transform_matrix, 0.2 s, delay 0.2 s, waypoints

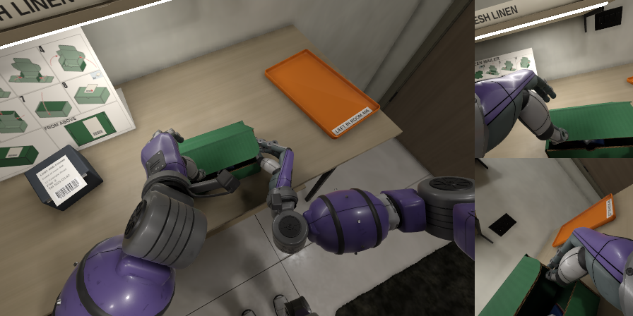R 479 -92 1004, 92 34 -17, 34 -94 0, 0, tips 15 37 125, 20 52 126, 4 52 125, -12 49 121. L 457 69 1093, 33 -31 -89, -93 -27 -25, 65, tips 15 -7 124, 21 -87 126, 4 -87 125, -12 -87 121. Base. Camera 213 61 1500, 44 -17 -88, -39 -92 -1
right matrix: 0.164 0.345 0.924 0.479 0.059 -0.939 0.340 -0.092 0.985 -0.002 -0.174 1.004; gripper: 0.000; thumb: 0.015 0.037 0.125; index: 0.020 0.052 0.126; middle: 0.004 0.052 0.125; ring: -0.012 0.049 0.121
left matrix: 0.165 -0.931 0.326 0.457 -0.910 -0.271 -0.314 0.069 0.380 -0.245 -0.892 1.093; gripper: 0.065; thumb: 0.015 -0.007 0.124; index: 0.021 -0.087 0.126; middle: 0.004 -0.087 0.125; ring: -0.012 -0.087 0.121
base: 0.000 0.000 0.000

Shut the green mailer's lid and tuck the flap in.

right matrix: 0.166 0.348 0.923 0.478 0.061 -0.937 0.343 -0.093 0.984 -0.001 -0.176 1.003; thumb: 0.014 0.052 0.120; index: 0.020 0.042 0.123; middle: 0.004 0.052 0.124
left matrix: 0.013 -0.988 0.155 0.481 -0.993 -0.031 -0.110 0.018 0.113 -0.152 -0.982 1.093
